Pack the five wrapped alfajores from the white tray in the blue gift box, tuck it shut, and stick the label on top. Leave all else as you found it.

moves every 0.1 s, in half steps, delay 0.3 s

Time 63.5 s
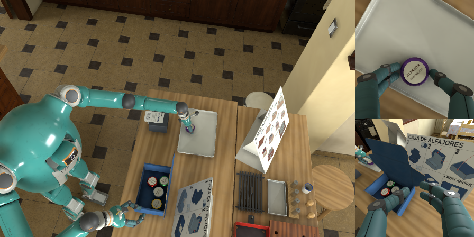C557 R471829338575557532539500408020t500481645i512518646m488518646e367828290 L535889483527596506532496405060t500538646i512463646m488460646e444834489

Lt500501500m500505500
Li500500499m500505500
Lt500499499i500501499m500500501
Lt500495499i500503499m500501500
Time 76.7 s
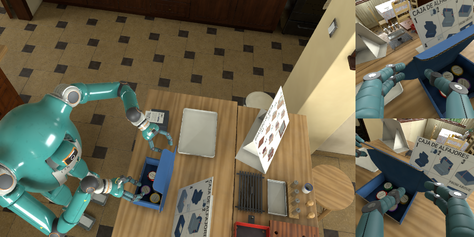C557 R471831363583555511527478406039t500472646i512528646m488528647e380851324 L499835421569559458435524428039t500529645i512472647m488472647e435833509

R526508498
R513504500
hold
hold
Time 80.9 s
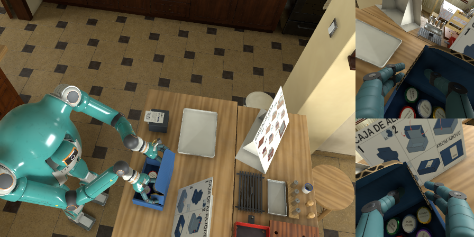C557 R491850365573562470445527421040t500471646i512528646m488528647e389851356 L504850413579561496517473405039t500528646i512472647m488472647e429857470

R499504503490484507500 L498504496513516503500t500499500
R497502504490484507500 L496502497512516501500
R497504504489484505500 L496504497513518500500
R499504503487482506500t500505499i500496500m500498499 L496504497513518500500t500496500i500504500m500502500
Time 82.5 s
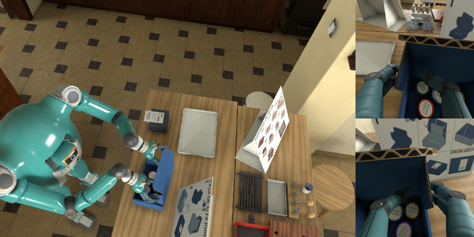C557 R489853367573565479472500404027t500485646i512528647m488529647e389851349 L501852412575565488485500401027t500516646i512473647m488471647e430856475

Rt500503500 Lt500495500
Rt500502498i500496499m500496499 Lt500499499i500503499m500503499
Rt500506496i500492498m500493498 Lt500496497i500506498m500506498
Rt500510494i500488497m500489497 Lt500492496i500510498m500509498
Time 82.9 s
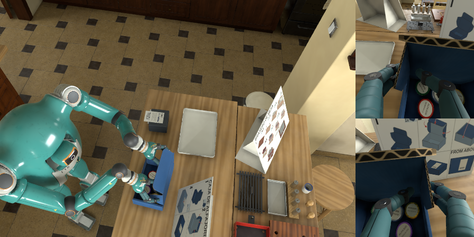C557 R489853367573565479472501404020t500491646i512528647m488529647e389851349 L501852412575565488485500401021t500509646i512473647m488470647e430856475

Lt500490495i500511497m500511498
Ri500490498m500492499
Rt500503500i500491498m500494499 Lt500495498i500510498m500508499
Rm500495499 Li500509498m500506498
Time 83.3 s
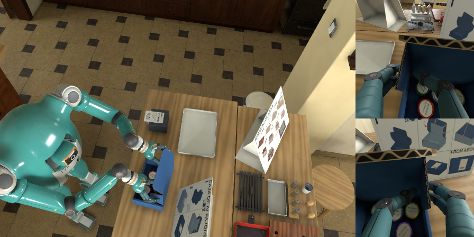C557 R489853367573565479472501404010t500498642i512525646m488525646e389851349 L501853412575565489485500401013t500504643i512475646m488473646e430856475

Rt500502500i500492498m500495499 Lt500498500i500509498m500505499
Rt500503499i500491498m500495499 Lt500497500i500509498m500505499
R499500503499500498500 L497500499t500497499m500505499
R488508504497500490500t500503499i500490498m500495499e481516489 L488508504497500490500t500496498i500510497m500506498
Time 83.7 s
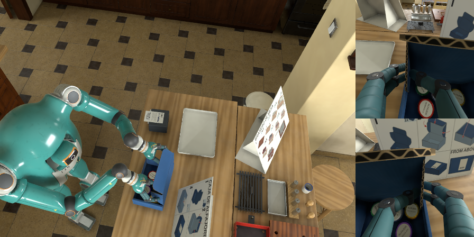C557 R489853367573565479472501404001t500503640i512522646m488520645e389851349 L501853412575565489485500401001t500497640i512479646m488479645e430856475

R478516504497498481500t500504499m500494499 L479516508495500480500t500496498
R468526507497498475500i500490497 L469524509492500475500
R466532508495498471500t500504498 L466530508492500470500e438534546
R468540507493500468500t500504498m500493498 L468538507491500469500i500509498e431532550
R470546506494500465500 L470542506490500467500m500507498e425530546
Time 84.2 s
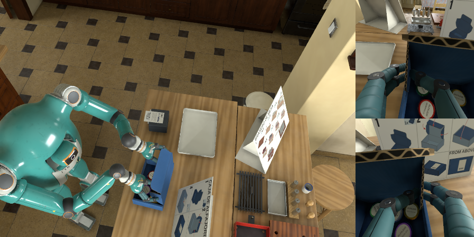C557 R488854367576561478472501404000t500504641i512521646m488520645e385854347 L500853413578561488485499401000t500496641i512480646m488480645e426858478

R474548506495498467500i500491498 L473544504490502467500e422528536
R479546503494496470500 L479542499492502470500e420530515
R490538489497494475500t500505498 L486532485492500475500e426534481
R497530475497494481500e458514487 L490524471493498481500t500495498e435532454
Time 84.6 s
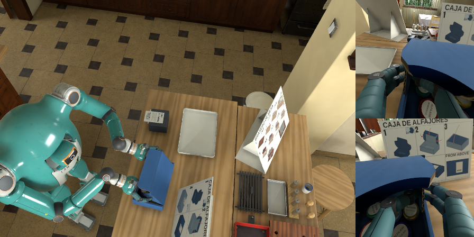C557 R480859368589539476472504404000t500504641i512520646m488520646e370865345 L492859415591539485485497401000t500496641i512481646m488480645e412865487

R501522466498494487500t500506497e464512495 L495518462496496488500m500506498e450526444
R504514467m500492497e476506492 L496510464498496492500m500505499e472514452
R503512479499498498500m500491497 L497508477t500495497i500511497e489506474
Le497502490
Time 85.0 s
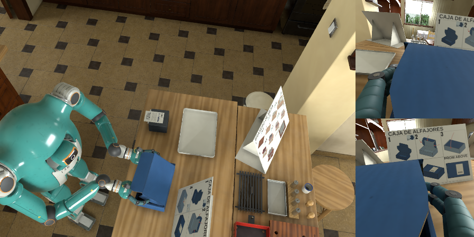C557 R477866366595521477476505403000t500504642i512519646m488520646e359870342 L489867413596521484485495401000t500497641i512480646m488481645e396872486

hold
hold
hold
Li500510498m500504499
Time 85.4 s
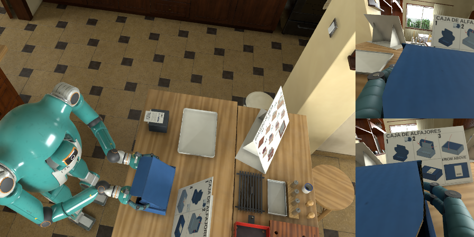C557 R478868362596517479478505403000t500504642i512519646m488520646e356870341 L488868409597517486487495401000t500496642i512479646m488481646e393873479

L501500497t500498499i500504499m500502500
Rt500507496i500494499 L500500500t500501500i500499500m500499500
L500500504t500502500i500498500m500498500
L488500508t500503500i500498500m500497500
L471498510t500504500i500497499m500497499
L453496512t500518502i500491500m500492500
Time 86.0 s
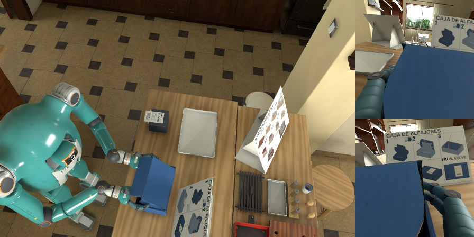C557 R478868362596517479478505403000t500504642i512519646m488520646e356870341 L488868409597518486486494401001t500497642i512478647m488480646e393874479

L439496517t500523503i500490500m500489500e454502525
L432496520t500521503i500493501m500490500e448500530
L432498525t500504502i500505500m500505500e444498532
L445498534498504505500i500512500m500512500e456492546
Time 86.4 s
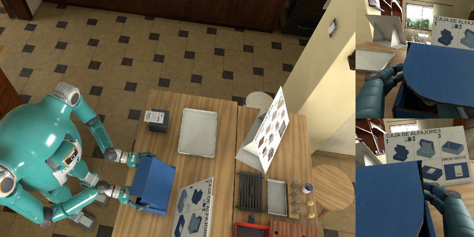C557 R478868362596517479478505403000t500504642i512519646m488520646e356870341 L484867410597518485486494401008t500501642i512475646m488474646e387874482

L465494546496512511500t500496500i500513500
L496484569493518512500i500511500m500512500e488468593
L523476582491522513500t500496499i500502499m500502499e507452608
L555464566493522512500t500499500i500503500m500503500e555446598
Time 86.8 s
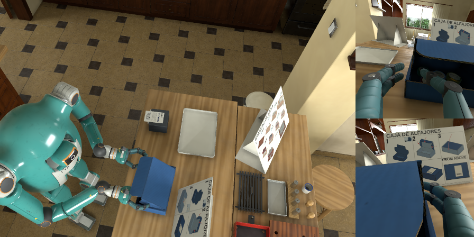C557 R478868362596517479478505403000t500504642i512519646m488520646e356871341 L468867416597519484485494401029t500519646i512473647m488472647e377873489

L583454537495520512500t500498499i500502499e591452562
L595454498497516517500t500495498i500506499m500506499
Rt500508495 L593456467500516522500t500501500i500501500m500501500
L584466440502516526500t500503501m500502500e649454473
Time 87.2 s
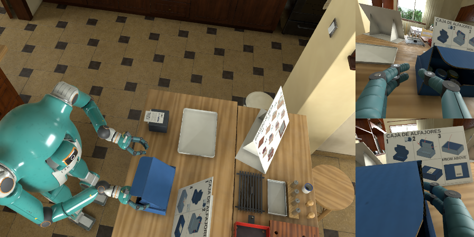C557 R478868362596517479478505403000t500504642i512519646m488520646e356870341 L470863429592526471473487405017t500516645i512482646m488480646e380864510

L576478424502514526500e637458452
L563492411503514525500e617466433
L552506403505514524500e597472421
L543514398504514522500
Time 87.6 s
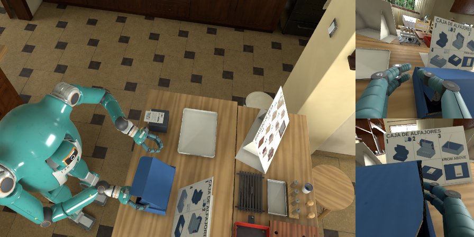C557 R478868362596517479478505403000t500504641i512519646m488520646e356870341 L492852425582539458463481409014t500515645i512484646m488483646e409855511

L536526397506516521500
L527538397505516520500
L523544402506514517500
L518550415505512515500
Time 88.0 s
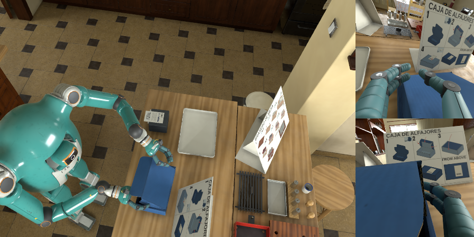C557 R478868362596517479478505403000t500504641i512519646m488520646e356870341 L504853405570553452458476412016t500517645i512484646m488484646e430849495

L515550430504512513500e522486440
L507544456503508510500
L505536478503504505500
L503534492501502502500
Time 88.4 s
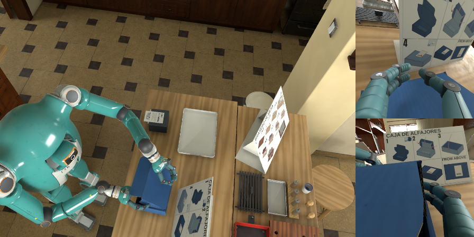C557 R478868362596517479478505403000t500504641i512519646m488520646e356870341 L508861386558563448453474416016t500517645i512484646m488484646e439846476

L504530498499502498500
L499522503
L496510502
L498504501
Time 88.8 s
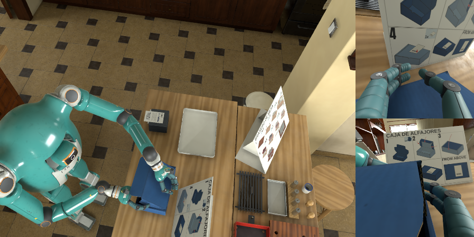C557 R478868362596517479478505403000t500504641i512519646m488520646e356870341 L510871377551568447450473418016t500517645i512484646m488484646e440846470

hold
Rt500508495i500495499
hold
Rt500506496i500496500m500493498
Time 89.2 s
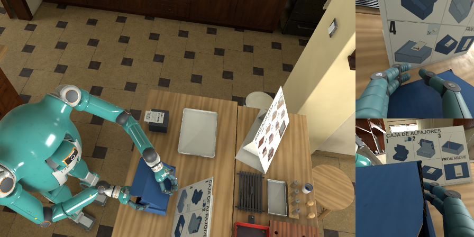C557 R478868362596517479478505403000t500504641i512519646m488520646e356870341 L510874378551567447449474418016t500517645i512484646m488484646e439847471

R501504497t500502499i500499500m500497500 L498504501498500496500
Rt500499500i500501500m500501500 L496504500498500492500
R499502494t500498500i500502499m500502499 L496504500498498492500m500500501
R498502492t500497500i500503499m500503499
R486500494t500496500i500504500m500504500 L498504501499500498500
R469498500t500478502i500511501m500511501 L498504501499500498500m500501500
R447496506t500475502i500508501m500508501
